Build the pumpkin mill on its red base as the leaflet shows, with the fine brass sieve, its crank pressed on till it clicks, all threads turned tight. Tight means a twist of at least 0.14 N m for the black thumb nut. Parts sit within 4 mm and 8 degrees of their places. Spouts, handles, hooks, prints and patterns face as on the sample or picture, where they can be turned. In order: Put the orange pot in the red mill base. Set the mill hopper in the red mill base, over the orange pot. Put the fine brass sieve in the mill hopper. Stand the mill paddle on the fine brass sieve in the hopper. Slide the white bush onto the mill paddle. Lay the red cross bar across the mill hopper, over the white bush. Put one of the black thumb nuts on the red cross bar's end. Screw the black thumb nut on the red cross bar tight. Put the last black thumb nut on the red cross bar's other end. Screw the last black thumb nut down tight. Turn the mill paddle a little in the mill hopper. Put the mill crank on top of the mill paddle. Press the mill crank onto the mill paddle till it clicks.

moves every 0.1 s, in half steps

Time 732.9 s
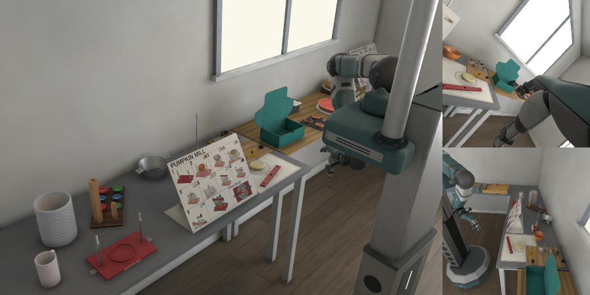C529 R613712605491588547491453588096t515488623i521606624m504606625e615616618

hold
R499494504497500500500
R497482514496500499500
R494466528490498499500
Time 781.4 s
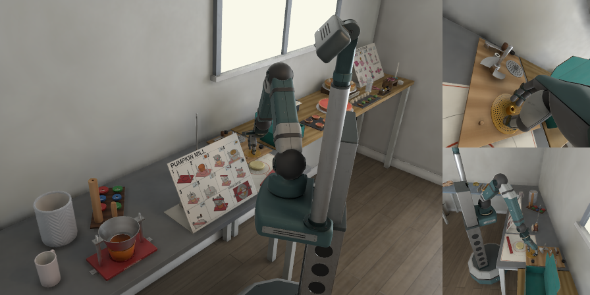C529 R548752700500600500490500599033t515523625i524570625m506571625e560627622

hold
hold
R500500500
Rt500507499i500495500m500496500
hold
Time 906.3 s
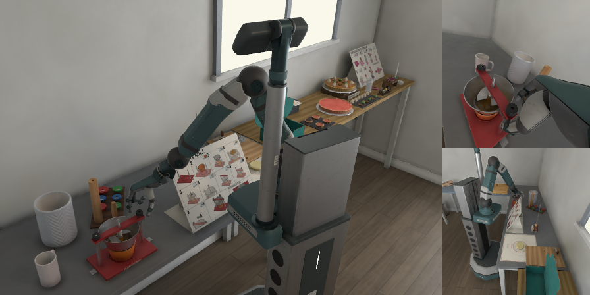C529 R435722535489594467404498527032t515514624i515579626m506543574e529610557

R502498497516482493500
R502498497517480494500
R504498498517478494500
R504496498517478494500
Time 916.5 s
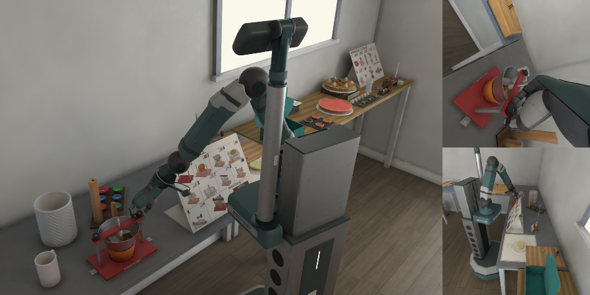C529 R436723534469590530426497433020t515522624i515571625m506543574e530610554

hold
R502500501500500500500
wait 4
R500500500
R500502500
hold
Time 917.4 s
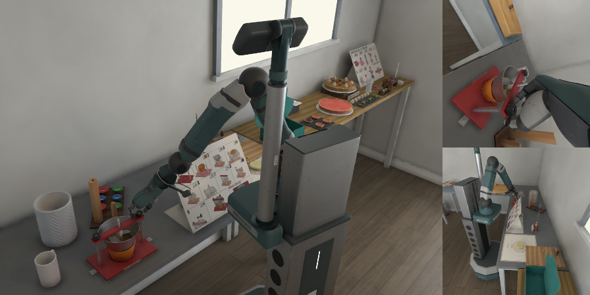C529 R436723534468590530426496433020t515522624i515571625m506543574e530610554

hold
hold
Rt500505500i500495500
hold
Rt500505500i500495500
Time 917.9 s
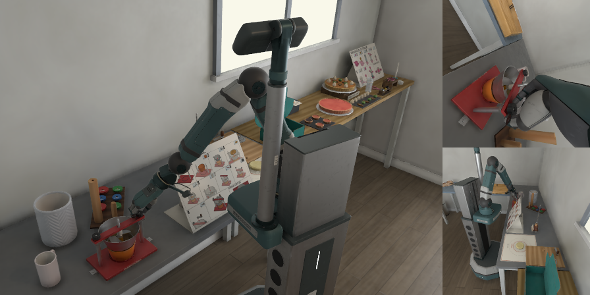C529 R436723534468590530426496433014t515526624i515568625m506543574e530610554

Rt500504500i500495500
Rt500504500i500495500
Rt501500500i500499500
Rt501515496i502485495m500500498
R500500500t503530488i505471487m500500497
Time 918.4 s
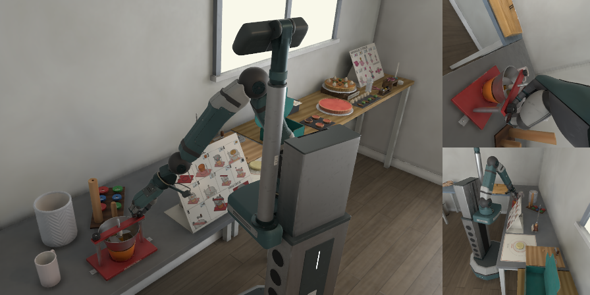C529 R436723534468590530426496433011t515528624i515565625m506543574e530610554

Rt505540481i507462480m500500497
Rm500500497
R500498500498504496500t506539481i507463480m500500497
R497498501492510493500m500500497
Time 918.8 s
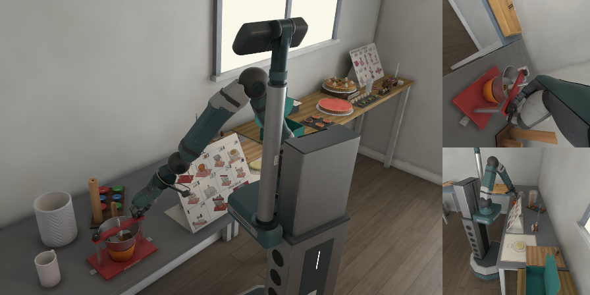C529 R436723534470591529425496434008t513530624i516563625m506544570e530611554

R496498502487518490500m500500497
R495496504485522486500
R495498504480526486500t508540480m500500497
R497498505479530488500
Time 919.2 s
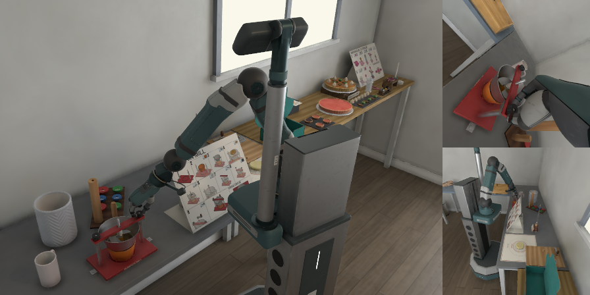C529 R436723534483596521415496448009t512529624i516563625m506544566e529611555

R496498507479530488500i506464481m500500497
R495498509479530488500
R495498509480530491500t511539480m500501498
R497498510481528493500
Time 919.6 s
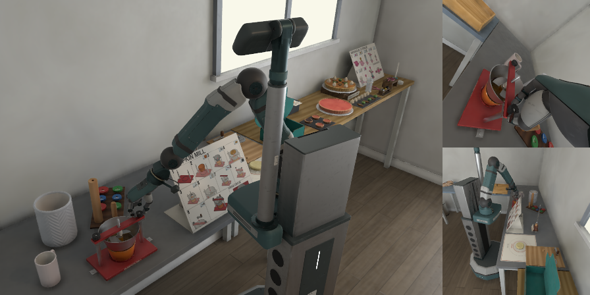C529 R435723534493599510406497466008t510530624i517562625m506544564e528611555

R498498511482524494500
R499498506486522496500
R499498506489514498500
hold
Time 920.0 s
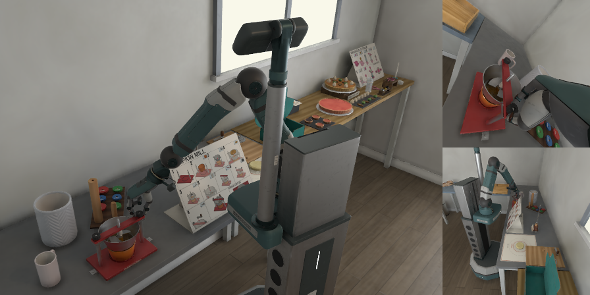C529 R435723534496600500402496481008t512530624i517563625m506545563e528611556

Rt512539481
hold
hold
R501498503494508499500
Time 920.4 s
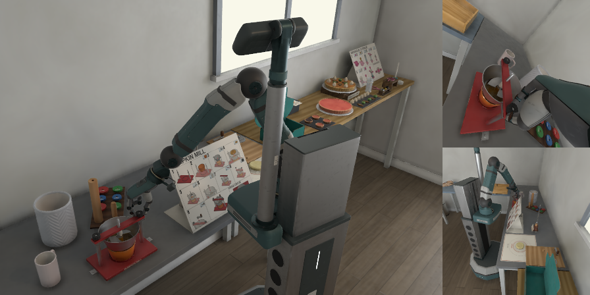C529 R435723534496600499402496482009t513530624i517563625m506545563e528611556

R500498504488516497500
R500500507483522497500
R500500507482526499500t511540480i506464481
R502500508479528500500
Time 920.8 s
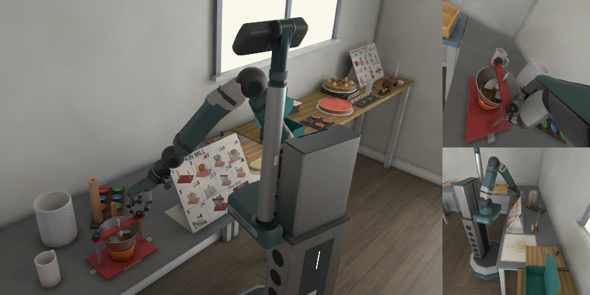C529 R435723535497599487400497499009t513530624i517563625m506545563e528611556

R503500506478528501500
R503500506481524501500
R503500506486518501500
R503500506492512502500
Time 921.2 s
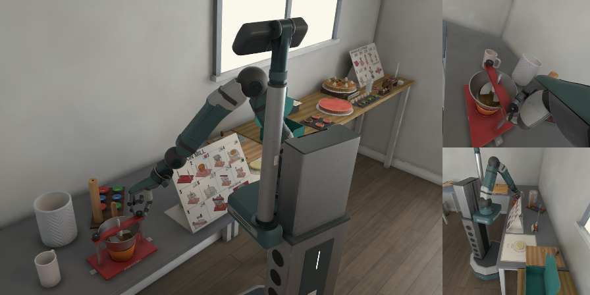C529 R435723535493597475401497515009t513530624i516563625m506545563e529611557

Rt512539480
hold
hold
R502500504493508500500
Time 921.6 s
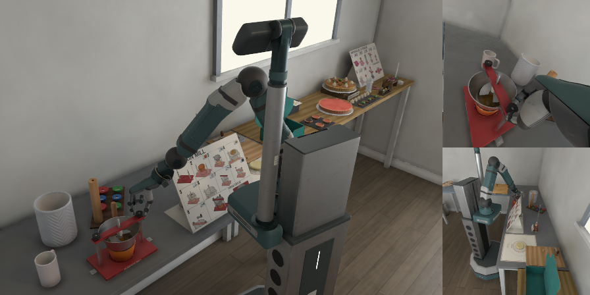C529 R435723535492596474401496517009t514530624i516563625m506545563e529611557

R503500506485518503500
R505500507478524506500
R507500508475526507500
R507500508475526507500
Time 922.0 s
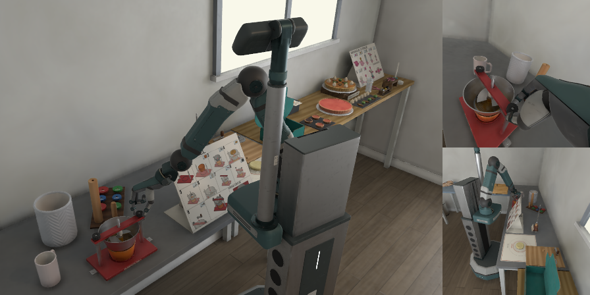C529 R436723535483591461406497534008t514530624i516563625m506545563e529611557

R507502508479522509500
R505500507487512506500
Rt513539480
R503500506498502499500
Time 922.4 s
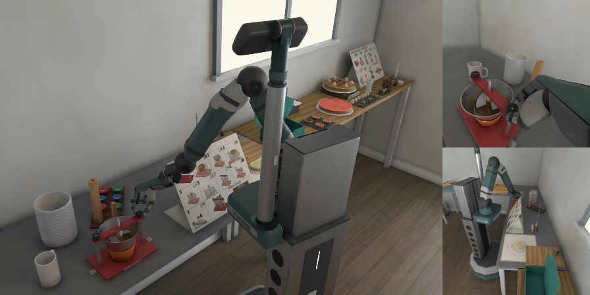C529 R436723535477587456409496541008t513531624i516563625m506545563e529611557

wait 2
Rt507521493i502480493
Rt499500500i500499500
Rt500498500i500502500
R502500504t500496500i500504500
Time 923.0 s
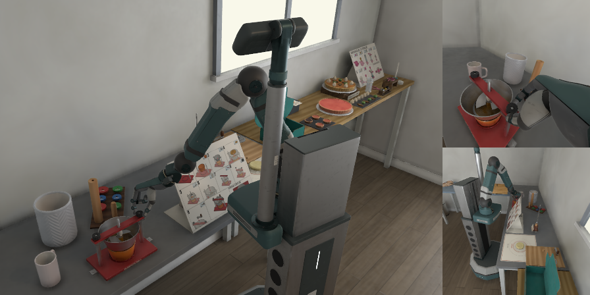C529 R436723535477587456409497541011t513529624i516565626m506545563e529611557

Rt501489500i500510500m500499503
Rt502489500i500511500m500500506
Rt501493501i499506500m500499507
Rt501498500m500500506
